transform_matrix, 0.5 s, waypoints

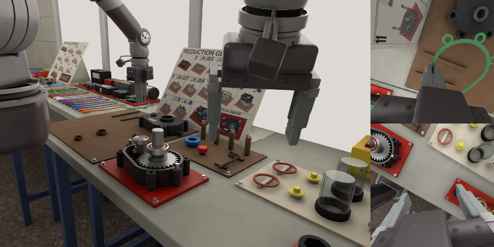R 309 -430 1057, 23 19 -95, 65 -76 0, 94. L 564 214 954, 1 0 -100, -97 -23 -1, 5. Base. Camera 13 -607 1168, 66 69 -30, 73 -69 3
right matrix: 0.723 0.652 0.228 0.309 0.623 -0.758 0.193 -0.430 0.299 0.003 -0.954 1.057; gripper: 0.094
left matrix: 0.228 -0.974 0.007 0.564 -0.974 -0.228 -0.002 0.214 0.004 -0.007 -1.000 0.954; gripper: 0.005
base: 0.000 0.000 0.000

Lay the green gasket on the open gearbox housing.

right matrix: 0.722 0.652 0.230 0.309 0.623 -0.758 0.194 -0.430 0.300 0.003 -0.954 1.057
left matrix: 0.227 -0.974 0.002 0.480 -0.974 -0.227 -0.004 0.048 0.005 -0.001 -1.000 0.988; gripper: 0.000
